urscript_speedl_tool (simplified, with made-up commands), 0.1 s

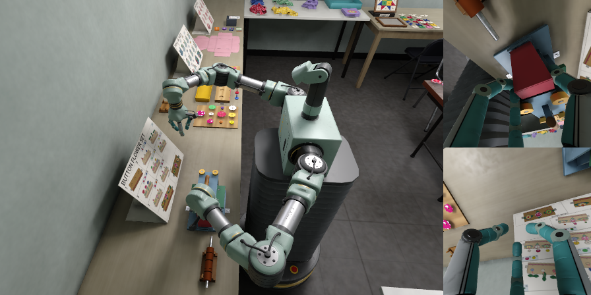R -190 822 958, 6 100 8, -78 9 -62, 35, tips 0 -26 146, 23 13 146, -22 13 147. L -43 921 568, 10 93 37, -99 8 7, 43, tips 0 65 148, 12 -7 146, -5 -8 144. Base. Camera 1056, 0 70 71, 100 0 0

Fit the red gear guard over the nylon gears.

right: speedl(in_tool([0.000, 0.000, 0.000, 0.00, 0.00, 0.00]), a=5)
right: rq_move(192)
right: set_thumb([0.000, 0.000, 0.000])
right: set_index([0.000, 0.000, 0.000])
right: set_middle([0.000, 0.000, 0.000])
left: speedl(in_tool([0.000, 0.000, 0.000, 0.00, 0.00, 0.00]), a=5)
left: rq_move(158)
left: set_thumb([0.000, 0.056, -0.011])
left: set_index([0.020, -0.005, -0.011])
left: set_middle([-0.030, -0.006, 0.003])
set_base([0.000, 0.000, 0.00])
